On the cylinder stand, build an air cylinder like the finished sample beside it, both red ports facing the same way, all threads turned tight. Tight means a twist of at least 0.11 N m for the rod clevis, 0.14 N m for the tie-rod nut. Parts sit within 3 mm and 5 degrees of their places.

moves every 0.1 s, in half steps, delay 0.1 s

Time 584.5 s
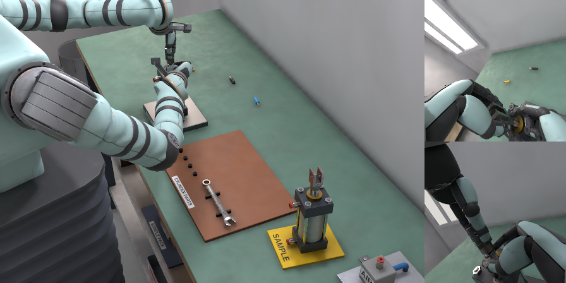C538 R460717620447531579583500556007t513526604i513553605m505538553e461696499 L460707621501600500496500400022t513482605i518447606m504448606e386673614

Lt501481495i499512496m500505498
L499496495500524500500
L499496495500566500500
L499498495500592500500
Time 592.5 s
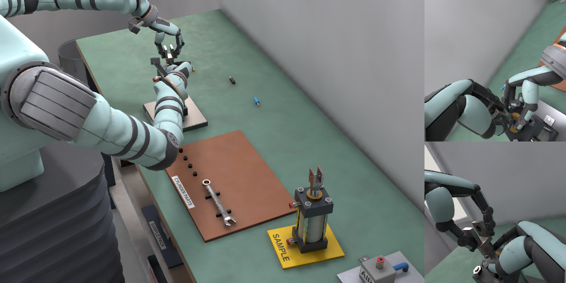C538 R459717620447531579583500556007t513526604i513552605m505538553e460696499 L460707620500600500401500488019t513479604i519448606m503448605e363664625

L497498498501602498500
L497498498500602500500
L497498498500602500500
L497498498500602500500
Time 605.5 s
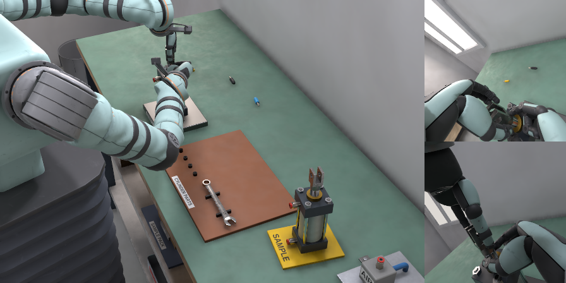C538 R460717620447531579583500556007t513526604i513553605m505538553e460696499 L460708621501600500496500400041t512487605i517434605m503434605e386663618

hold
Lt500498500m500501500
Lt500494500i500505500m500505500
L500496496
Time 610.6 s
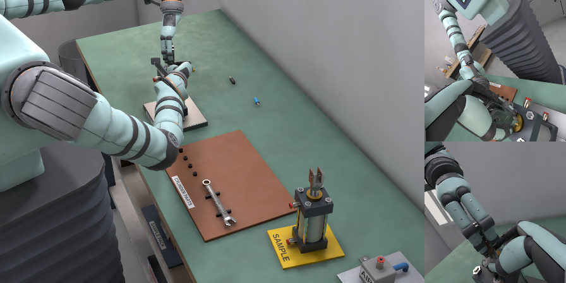C538 R460717620447531579583500556006t513527604i513553605m505538553e460696499 L459708620501600499504501600040t513487604i518434605m503434605e397657613

L498496496500406500500
L497496498498398499500e402516540
L499496497498396499500
L503496495498398499500
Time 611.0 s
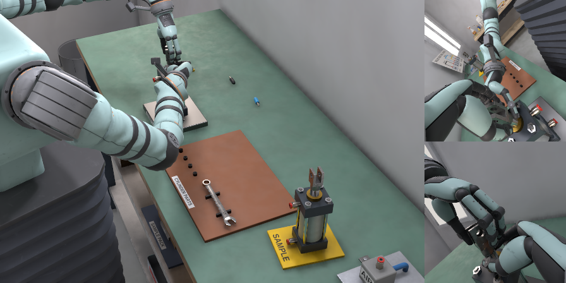C538 R459717620447531579583500556006t513527604i513553605m505538553e461696499 L459708620500600500443500582040t513487604i518434605m503434605e378661622

L505496496498398499500
L504496498499398497500
L502496497499398497500
L500496496498398499500
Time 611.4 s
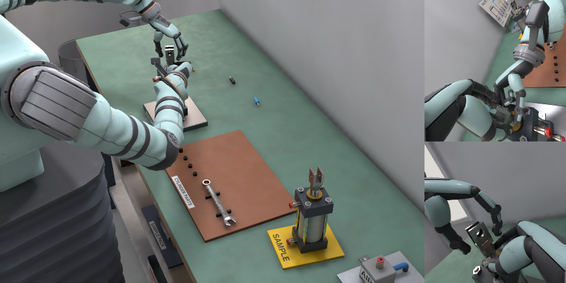C538 R459717620447531579583500556006t513527604i513553605m505538553e461696499 L459708620499600500404500527040t513487604i518434605m503434605e364658627

L502496497498398499500
L503496499500398500500
L503494502500398500500
L502494501502396501500
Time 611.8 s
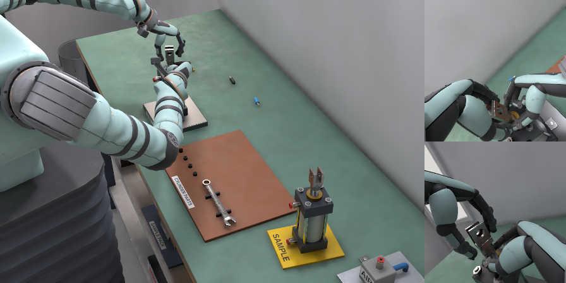C538 R459717620447531579583500556006t513527604i513553605m505538553e461696499 L460708620501600499418500443040t513487604i518434605m503434605e368658626

L500496500501396503500
L500496500501398503500
L498496499502426501500
L499496497502468501500
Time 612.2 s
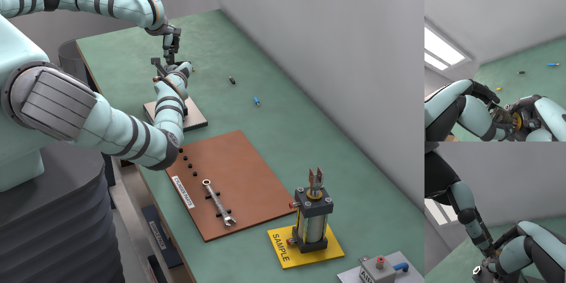C538 R460717620447531579583500556006t513527604i513553605m505538553e461696499 L460708621502600499482499402040t513487604i518434605m503434605e383661620

L498496496501492503500
hold
hold
Lt500495500i500505500m500505500
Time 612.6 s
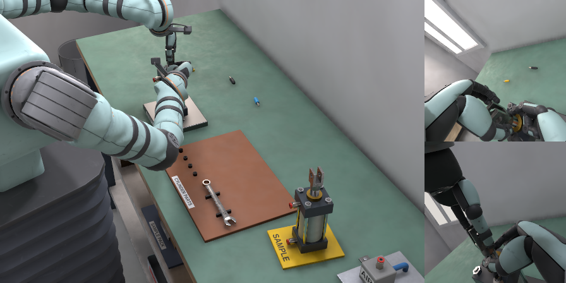C538 R459717620447531579583500556006t513527604i513553605m505538553e460696499 L460708621501600500496500400040t513487604i518434605m503434605e387660618

hold
Lt500495500i500505500m500505500
Lt500496500i500505500m500505500
Lt500496500i500505500m500505500
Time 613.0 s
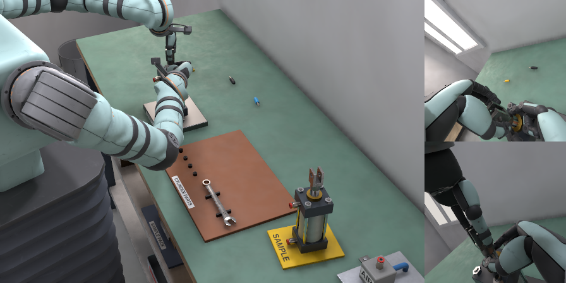C538 R460717620447531579583500556006t513527604i513553605m505538553e461696499 L460708621501600500496500400031t513483604i518439605m503439605e387660618

Lt500496500i500505500m500505500
Lt500496500i500505500m500505500
Lt500501500i500505500m500505500
Li500501500m500505500
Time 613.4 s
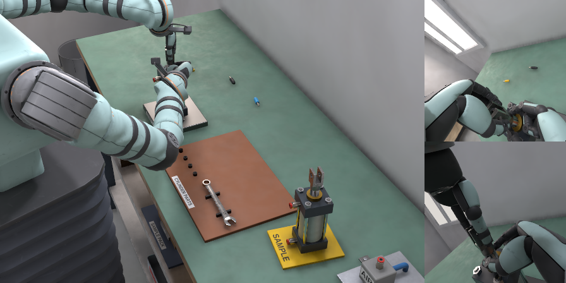C538 R460717620447531579583500556006t513527604i513553605m505538553e461696499 L460708621501600500496500400023t513480605i518444605m504444605e387660618

Lt500496499i500503499m500501499
Lt500488497i500506498m500501499
Lt501482495i499510497m500503498
L500498496500526500500t501482495i499511497m500505498
L500498496500568500500e447504523
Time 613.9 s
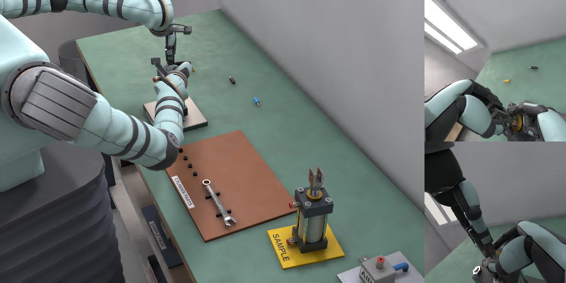C538 R460717620447531579583500556006t513527604i513553605m505538553e461696499 L460708621501600499493500400019t513478604i518446605m503447605e387660618

L499496495501594498500
L497496494501602498500
L497498494501604498500i500511496
L499498495501604498500
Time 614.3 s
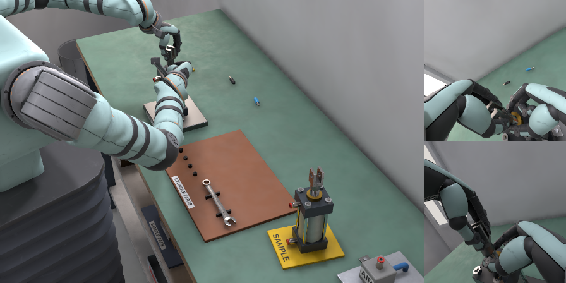C538 R459717620447531579583500556006t513527604i513553605m505538553e461696499 L460708620500600500438500422019t513478604i517446606m503447605e373660624

L499498495500604500500
L497498494500602500500
L498496496499602497500
L497496498499602497500
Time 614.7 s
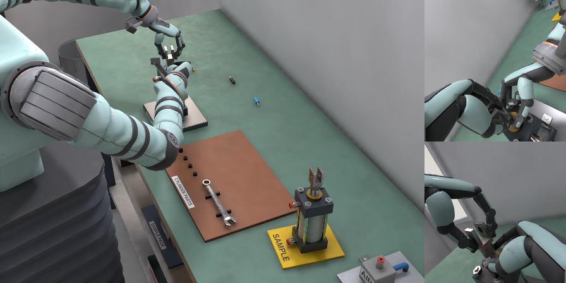C538 R459717620447531579583500556006t513526604i513553605m505538553e461696499 L460708620500600500401500489019t513478604i518446605m503447605e364657627

L497496498500602500500
L498496496500602500500
L498496496498604499500
L498496496500604500500
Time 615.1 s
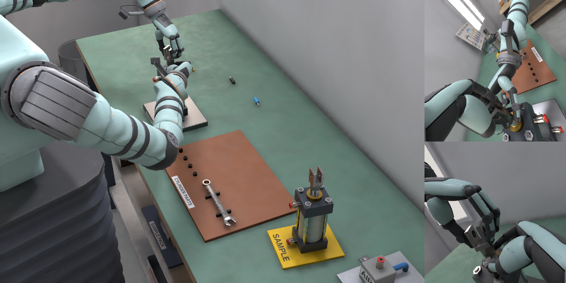C538 R459717620447531579583500556006t513527604i513553605m505538553e460696499 L459708620500600500422500562019t513477604i518446605m503446605e371659625

L498496496501602498500
Rt501518493 L497496498501600498500
L498496496502574501500
L499496495503534502500
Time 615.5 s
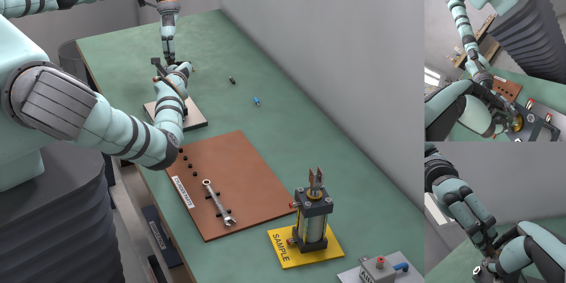C538 R460717620447531579583500556006t513527604i513553605m505538553e460696499 L459708620502600499496501600019t513477604i518446605m503446605e392658616

L498496496
hold
Lt501485496
Lt501493499i500505499m500503499
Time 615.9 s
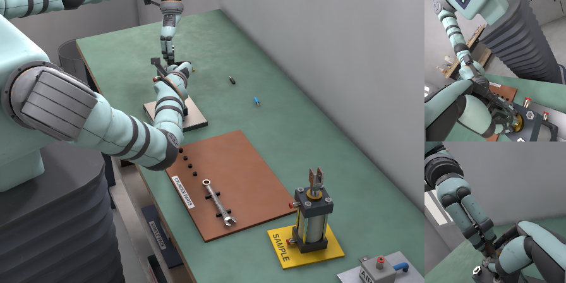C538 R459717620447531579583500556006t513527604i513553605m505538553e460696499 L459708620501600500504500600019t513477604i518446605m503446605e397656613

L499496495500500500500t500501500i500499500m500499500
hold
L498496496t500501500i500498500m500498500
Lt500502500i500498500m500498500
Lt500503500i500497500m500497500
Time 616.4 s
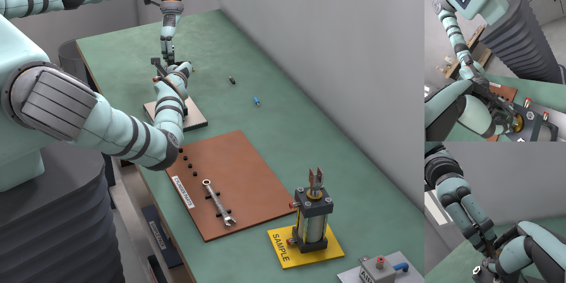C538 R460717620447531579583500556006t513527604i513553605m505538553e460696499 L459708620501600500504500600023t513479604i518443606m503445605e397656613

Lt500508500i500491500m500490500
Lt500506500i500492500
Lt500505500
hold
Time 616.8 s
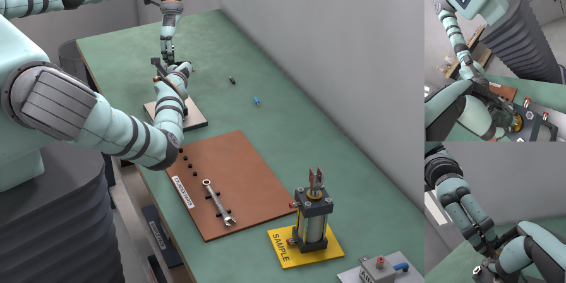C538 R459717620447531579583500556006t513527604i513553605m505538553e460696499 L458708620501600500504500600036t513485604i518436606m503437606e397656613

hold
hold
L500496496500472500500
L500496496499430502500
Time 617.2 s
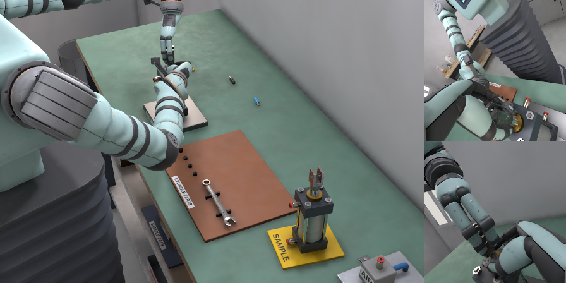C538 R460717620447531579583500556006t513527604i513553605m505538553e460696499 L459708620501600500501500600040t513487604i518434606m503434605e397656613

L499498495499406502500
L499496495498398499500
L500496496499396497500
L502496497498398499500
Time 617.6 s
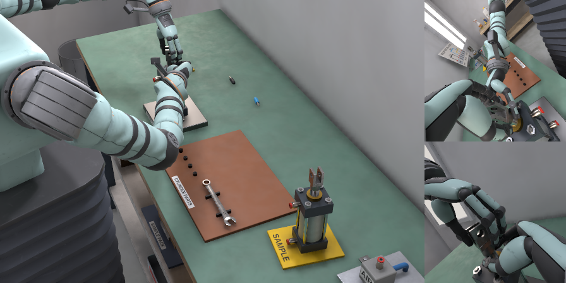C538 R459717620447531579583500556006t513527604i513553605m505538553e461696499 L459709620500600500435500576040t513487604i518434606m503434605e378660622

L503496495498398499500
L503496495498398499500
L503496495499400497500
L502496497498400499500e500502500
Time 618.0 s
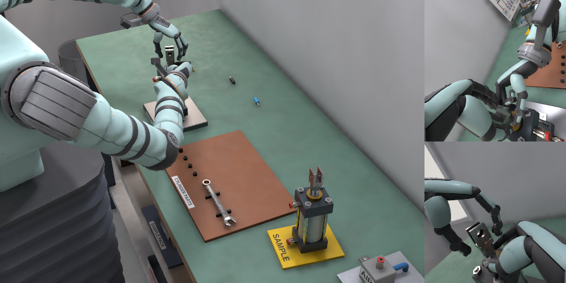C538 R460717620447531579583500556006t513527604i513553605m505538553e461696499 L459709620500600500400500509040t513487604i518434606m503434605e364657627

L503496499498398499500
L503496499500396500500
L503494499500396500500
L502494501502396501500
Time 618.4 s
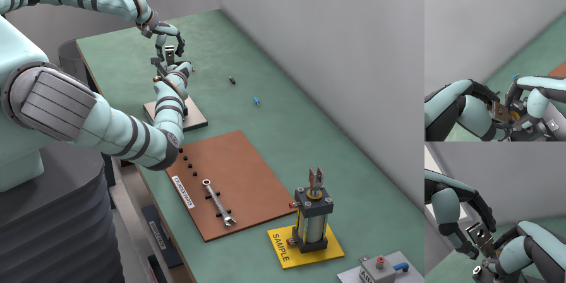C538 R459717620447531579583500556006t513527604i513553605m505538553e461696499 L460709620501600498423500436040t513487604i518434606m503434605e368658626

L500496500501398503500
L500498500501398503500
L500496500502424501500
L499494497502468501500
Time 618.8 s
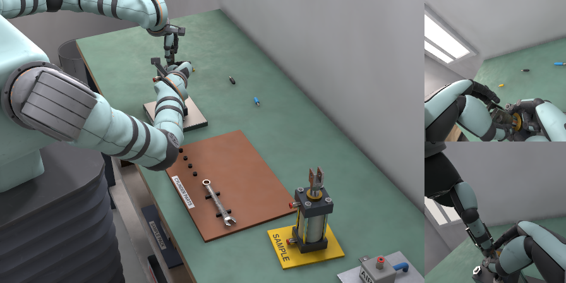C538 R460717620447531579583500556006t513527604i513553605m505538553e461696499 L460708621502600499488499401040t513487604i518434606m503434605e383661620

hold
hold
hold
hold
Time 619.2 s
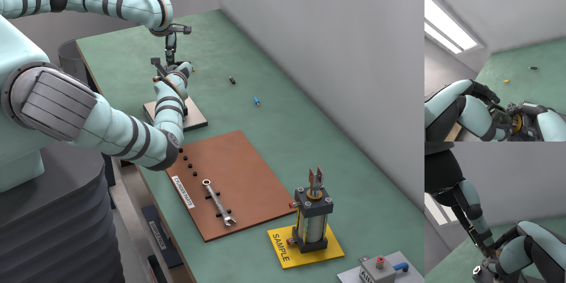C538 R459717620447531579583500556006t513527604i513553605m505538553e461696499 L460708621502600499496499400040t513487604i518434606m503434605e386660619

Rt502523491i504479491 Lt500496500i500504500m500504500
Rt504533483i506469483 Lt500495500i500506500m500505500
Rt504534482i507467482 Lt500495500m500505500
Rt504535481i507467481 Lt500496500i500506500m500505500
Lt500496500i500506500m500505500
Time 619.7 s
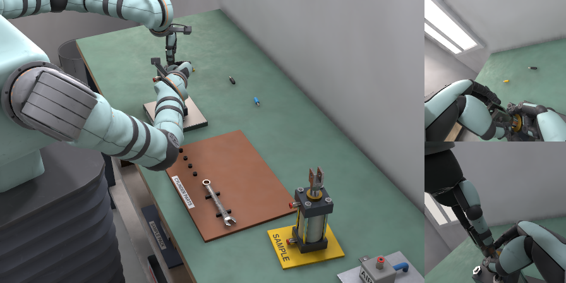C538 R460717620447531579583500556005t513528604i513553605m505538553e461696499 L460708621501600499496499400033t513484604i518438606m503438605e387660619

Lt500496500i500506500m500505500
Lt500496500i500506500m500506500
Lt500501500i500506500m500506500
Li500501500m500506500
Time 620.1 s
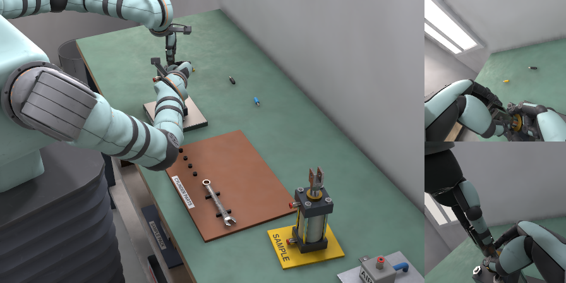C538 R459717620447531579583500556005t513528604i513553605m505538553e461696499 L460708621501600499496499400024t513480605i518444606m503443605e387660619

Lm500506500
Lt500490498i499509497m500503498
Lt502475492i499518493m501506496
Lt504463485i498525489m501511494
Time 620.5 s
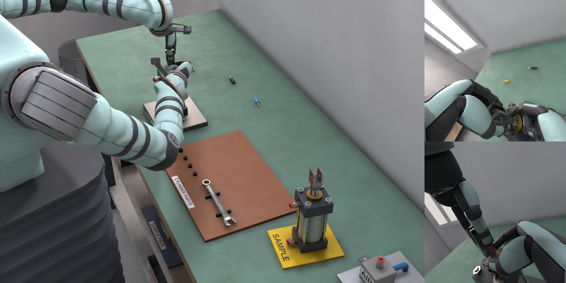C538 R459717620447531579583500556005t513528604i513553605m505538553e461696499 L460708621501600499496499400020t513480604i518447606m503448606e387660619

Lt504463483i498526488m501512494
Lt504463483m500513494
hold
Li497526487
Lt505463482
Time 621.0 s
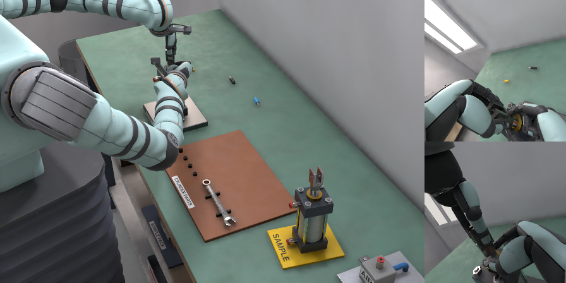C538 R459717620447531579583500556005t513528604i513553605m505538553e461696499 L460708621501600499496499400018t513478604i519448606m502448605e387660619

hold
L499498495502508501500
L499498495500544500500
L499498495500580500500
L497498494500594500500e431496527
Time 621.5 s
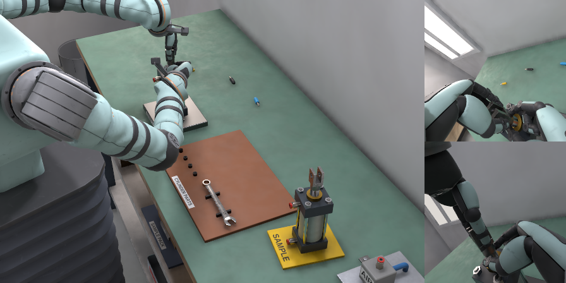C538 R460717620447531579583500556005t513528604i513553605m505538553e461696499 L460708621501600500488500401017t513478604i518448606m502448605e383661620

L498498492501598498500
L499498490501600498500
L501496491501590498500t499464482i498528486m502510495
L500496493501552498500
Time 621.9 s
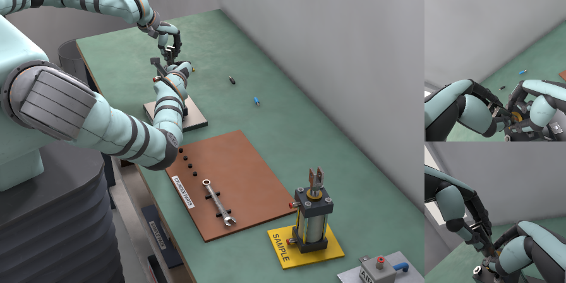C538 R459717620447531579583500556005t513527604i513552604m505538553e460696499 L460708621501600499421500439017t518477604i518446606m502451605e369659625

L500496493501518498500
Lt497465483i498529486
hold
R501496494
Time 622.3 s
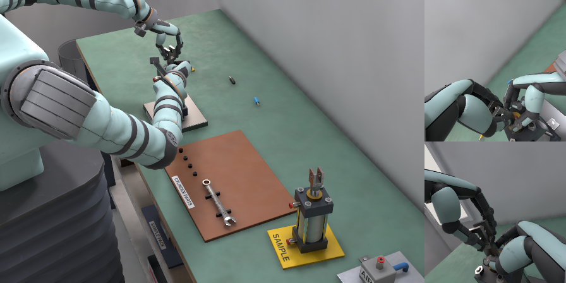C538 R459717621447531579583500556003t513529604i513551604m505538553e460696499 L460708620502600500409501459017t518477604i518446606m504450605e365659626

hold
R502496492 Lt497465483
hold
Rt505529483i506470483 Li498528486m500514493
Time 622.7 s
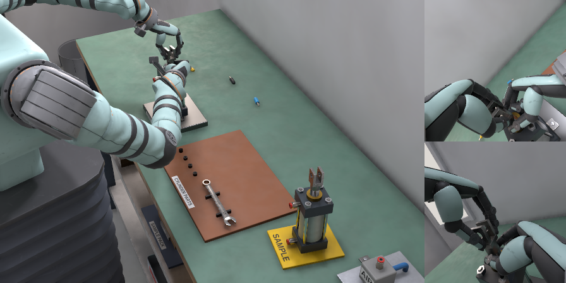C538 R458717621447531579583500556000t512532603i514550604m505538553e459696500 L460708620502600500409501459017t514477604i518447606m504448605e365659626

hold
Rt503521489i504478489 Lt501469486i498525488m500513494
Rt501507498i501493498 Lt500474490i498522491m500510495
Rt500499500i500501500 Lt499478492i499519493m500509496
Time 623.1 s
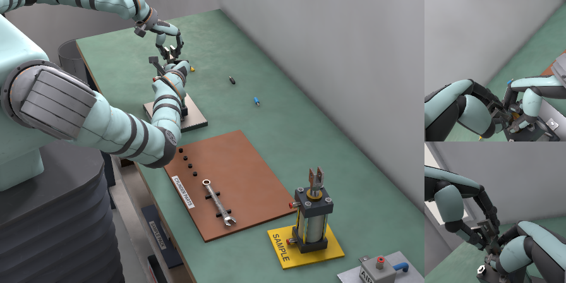C538 R458717621447531579583500556000t513532603i514549604m505538553e459696500 L460708620502600500409501459018t512477604i518447606m503447605e365659626

Rt500499500i500501500 Lt499481494i496516494m500508497
Rt499500499i500502500 Lt500482495i493512496
Rt499500499i500501499 Lt502483495i496512496m501508497
Rt500494500i500505500m500499502 Lt503485496i499511496
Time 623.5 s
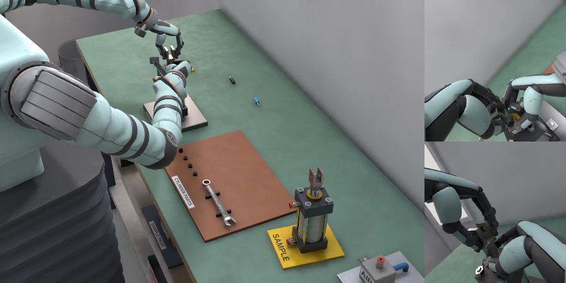C538 R459717620447531579583500556006t513527604i514553605m505538553e460696500 L460708620502600500409501460019t509479604i519448606m503447606e365659626

Rt500488500i500512500m500499505 Lm501507497
Rt500487500i499514500m500498506 Lt504486496i499510496
Rt500492500i499507500m500499506 Lt504486497
Ri499500500m500500505 Li498509497m500506498
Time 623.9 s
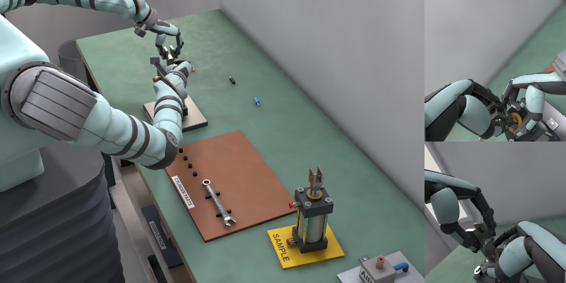C538 R459717620447531579583500556020t513517604i513564605m505537557e460696499 L460708620502600500409501459019t510479604i519449606m504447605e365659626

Rt500500501
Lt504486497
hold
Rm500500501 Lt504486497
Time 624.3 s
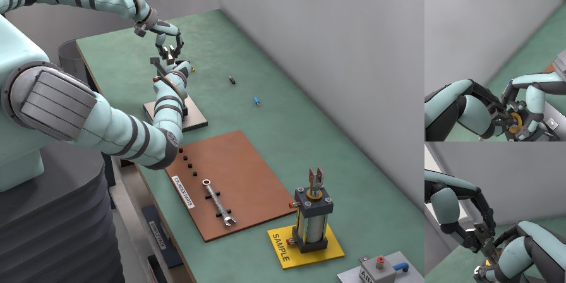C538 R459717620447531579583500556024t512514604i512564605m505536562e460696499 L460708620501600500409501459019t510480604i518448606m504447606e365659626

hold
hold
R501496494
R504498493
Lt505486497
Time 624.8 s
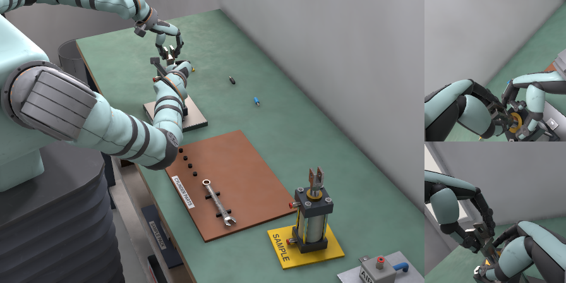C538 R459717620447531579583500556023t512515605i512564605m505536562e460696499 L460708620501600500409501460019t511480604i518448606m504447606e365659626

R500496496
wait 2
Rt500503500i500498500
Rt500505500i500496500
Rt500505500i500496500
Rt500505500i500496500
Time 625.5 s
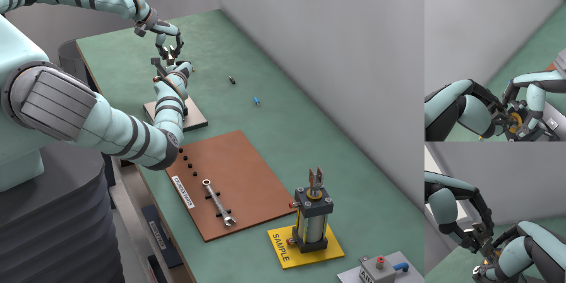C538 R459717620447531579583500556020t513517605i512563605m505536562e460696499 L460708620501600500409501460019t512480605i518448606m504447606e365659626

Rt500505500i500496500
Rt500505500i500496500
Rt500505500i500496500
Rt500504500i500496500 Lt506486497
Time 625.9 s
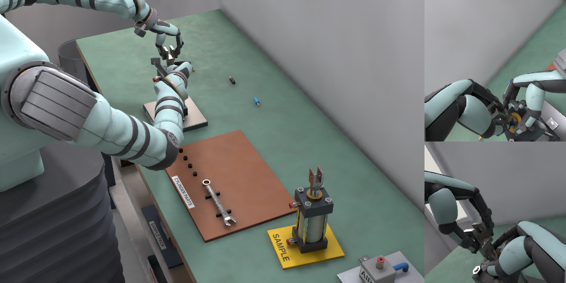C538 R459717620447531579583500556013t513522605i513559605m505536562e460696499 L460708620501600500409501460019t512480605i518448606m504447606e365659626

Rt500500499i500496500
Ri500496500
Rt500499500i500496500
Rt500504499i500498499
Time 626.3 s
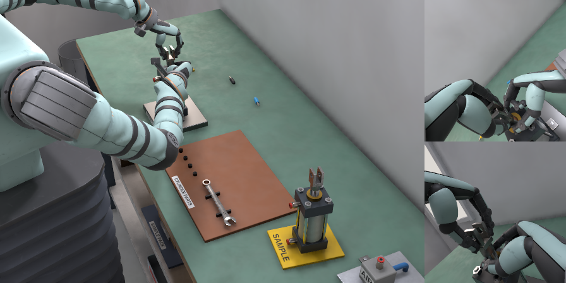C538 R459717620447531579583500556009t513524604i513554605m505536562e460696499 L460708620501600500409501460019t513480605i518448606m504448605e365659626

Rt501511498i502491497m500500498
Rt502518494i503485494m500500497
Rt502518494i503483494
Rt502518494m500500497
Rm500500497
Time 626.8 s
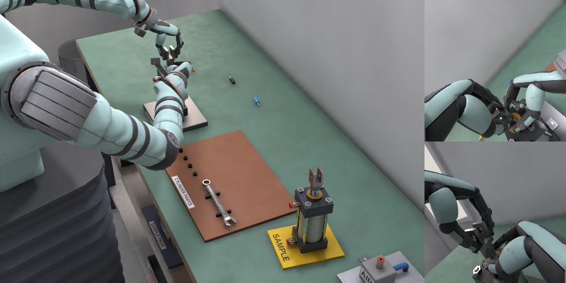C538 R459717620447531579583500556006t513526604i514552605m505536560e460696499 L460708620501600500409501460019t514480605i518448606m504448605e365659626

hold
Rm500500497
Rt502521492i503480491 Lt503482495i500511496m500506497
Rt504532484i505470483m500500497 Lt504471489i499519493m500510496
Rt505534482i506468481 Lt505462481i499525488m500513493
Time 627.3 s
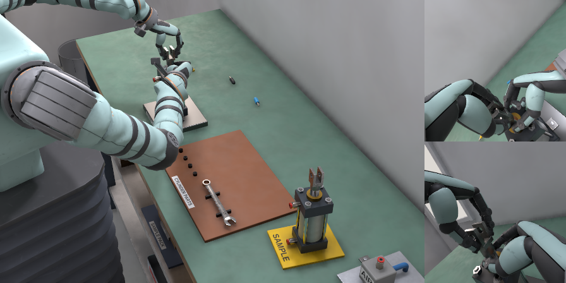C538 R459717620447531579583500556006t513526604i514552605m505537556e460696499 L460708620501600500409501460019t514479605i518448606m504448605e365659626

Rt505535482i506468481 Li498525488
Rt505534482i506467481m500501499 Lt506462481i499527487m500515493
Rm500501499
Rm500501499
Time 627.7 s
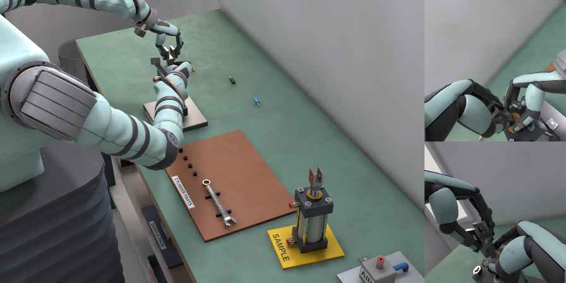C538 R459717620447531579583500556005t513527604i514552605m505537554e460696499 L460708620502600500409501460017t514478604i518448606m503448605e365659626

L499496497500506500500
L498498496500536500500t505463481m503513494
L497498494502566501500
R500496496502502501500 L496498495502578501500
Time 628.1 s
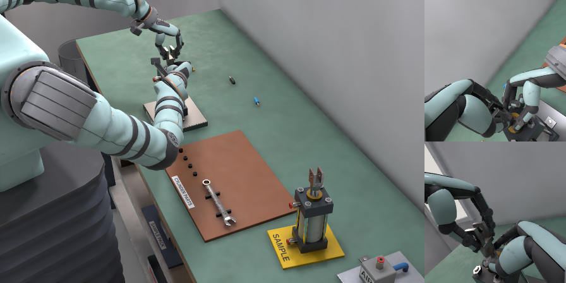C538 R459717620447531579583500556005t513527604i514551605m505538553e460696499 L460708620501600499402501478017t516478604i517447606m501449605e364658626

L499498495500582500500
R500496496500500500500 L497498494500584500500t498464482i499530485
L496496491500580500500
L496496491500550500500t493466483
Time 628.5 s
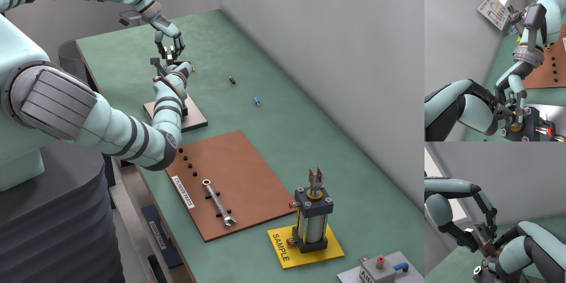C538 R459718620447531579583500555005t514526604i514549604m505538553e459697499 L460708620501600499408501538015t522476604i517446606m502452604e365657626

Rt504535481i506471482 L495496493500518500500
Lt492465483i499530486
L497496494502502501500
Lt493465483i498531485
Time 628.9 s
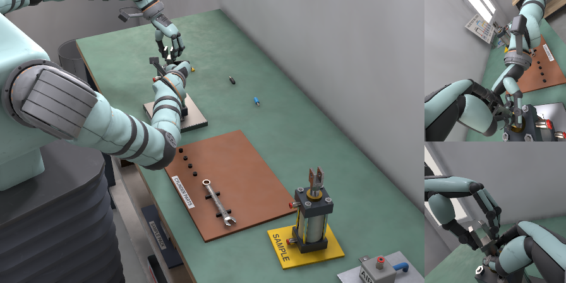C538 R459718621447531579583500555002t514529604i514548604m505538553e459697499 L460708620502600499414502551016t520476604i517446607m502450605e368659626

hold
R501496494t504530483 L499498495t496466483m502514493
hold
Li497529486
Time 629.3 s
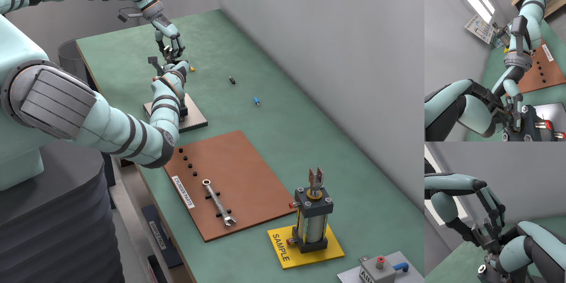C538 R457718622447531579583500555000t514534602i514547603m505538553e458696500 L459708620502600499415502552017t512477604i519447606m503447606e368659626

Rt504526485
Rt503522488i505477487 Lt502466484i497526487m500515493
R508494486t501510496i502490496 Lt501473489i498522490m500513494
Rt500499500i500500501 Lt500477492i498519492m500511495
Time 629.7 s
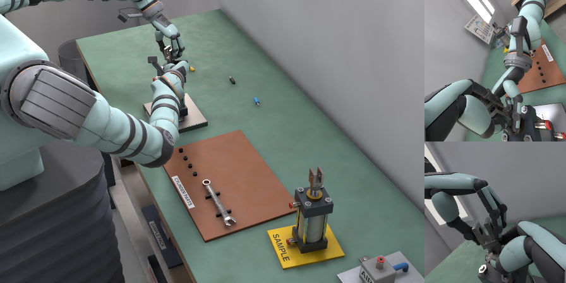C538 R457718622447531579583500556000t514534602i514546603m505538553e458696501 L459708619502600499415502552017t510477604i518447606m503446606e368659626

Rt500499500i500501500 Lt500481494i500517493m500510496
Rt500499499i500500499 Lt501483495i502517494
Rt500500499i500499498 Lt502483495i500513495
Rt500497499i500501499 Lt502484496i500512496m501509497
